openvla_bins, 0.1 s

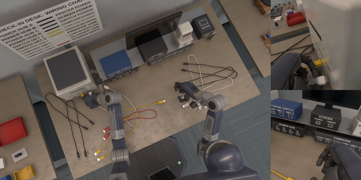R 220 23 1116, -45 32 84, -34 -93 17, 14, tips 17 26 107, 17 67 108, 6 44 74, -10 40 67, -21 39 60. L -263 32 1236, -20 -20 96, 91 -40 11, 4, tips 16 -33 106, 22 -60 109, 7 -45 62, -10 -44 56, -22 -43 50. Base. Camera 1996, 0 -19 -98

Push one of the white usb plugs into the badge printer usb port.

128 128 128 128 128 128 39 128 128 128 128 128 128 128 128 128 128 128 128 128 128 128 128 128 128 128 128 128 0 129 126 126 128 130 126 128 128 128 128 128 128 128 128 128 128 128 128
